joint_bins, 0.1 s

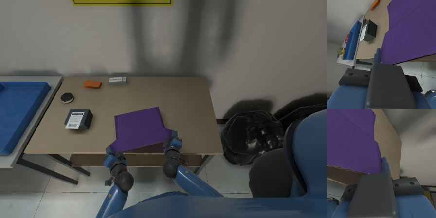R joints -36 -24 112 -62 -60 15, 433 -171 110, 84 -34 -42, 17 -57 80, 7. L joints -35 -24 112 -62 -57 14, 437 169 110, 86 31 -41, -18 -57 -80, 7. Torso joints 732. Base. Camera 99 -20 848, 56 -16 -81, -27 -96 0

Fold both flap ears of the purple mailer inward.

130 127 126 131 135 142 0 129 127 126 130 134 145 1 128 128 128 128
